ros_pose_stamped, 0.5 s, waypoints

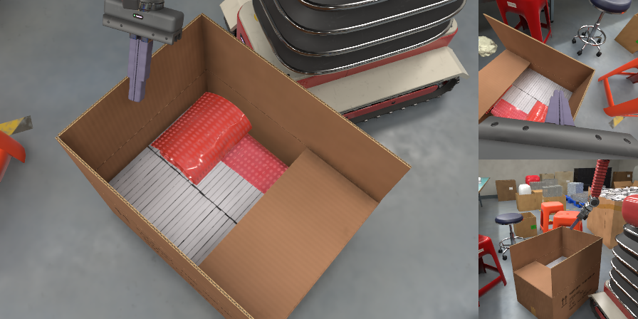R 633 246 517, 36 46 -81, 78 -62 0, 0. Camera 621 744 1277, -15 -37 -92, -94 34 2
pose: {position: {x: 0.6327, y: 0.2458, z: 0.5169}, orientation: {x: -0.857, y: -0.414, z: -0.276, w: 0.135}}
gripper: {position: 0.0000}

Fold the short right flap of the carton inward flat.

pose: {position: {x: 0.6865, y: 0.1578, z: 0.5029}, orientation: {x: -0.865, y: -0.394, z: -0.281, w: 0.129}}
gripper: {position: 0.0050}
